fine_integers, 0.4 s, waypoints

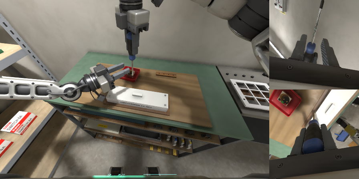R 469 9 263, 0 0 -100, -82 -58 0, 29. L 444 44 191, 58 -81 0, 81 58 0, 32. Base. Head 0 50. Camera 117 0 449, 64 0 -77, 0 -100 0
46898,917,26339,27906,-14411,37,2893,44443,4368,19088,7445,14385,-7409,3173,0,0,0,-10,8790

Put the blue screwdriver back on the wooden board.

46896,917,26441,27906,-14407,36,0,44798,3837,19164,7458,14378,-7410,3173,-1,0,3,-5,8776
